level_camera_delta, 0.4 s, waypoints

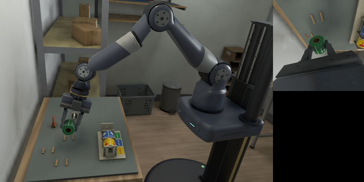R -215 517 719, -23 92 -33, 95 29 15, 44. Base. Camera 625, 4 43 90, 100 -9 0

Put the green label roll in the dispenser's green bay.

R643508576500496499497 B500500500
